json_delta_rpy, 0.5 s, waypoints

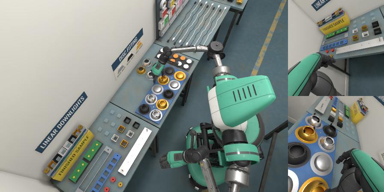R 480 -400 80, -1 1 -100, 70 71 0, 48, tips 15 3 125, 15 90 126, 6 43 74, -10 40 64, -21 38 58. L 413 220 237, 0 0 -100, -100 0 0, 96, tips 15 12 123, 21 -106 124, 4 -106 125, -13 -107 122, -28 -104 102. Base. Camera 488 451 1318, 7 -49 -87, -100 -2 -7

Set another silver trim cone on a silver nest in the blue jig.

{"right": {"position": {"x": 57.3, "y": -80.1, "z": -17.6}, "rotation": {"roll": -0.6, "pitch": -0.3, "yaw": -8.5}, "grip": 0.51, "thumb": {"thumb_x": 0.1, "thumb_y": -0.1, "thumb_z": 0.0}, "index": {"index_x": 0.0, "index_y": 0.4, "index_z": 0.0}, "middle": {"middle_x": -0.5, "middle_y": 0.2, "middle_z": 0.4}, "ring": {"ring_x": 0.0, "ring_y": 0.0, "ring_z": 1.4}, "little": {"little_x": 0.4, "little_y": 0.1, "little_z": 0.7}}, "left": {"position": {"x": 0.0, "y": 0.3, "z": -0.1}}, "base": {"forward": -0.1, "left": 0.1, "turn_left": 0.0}}
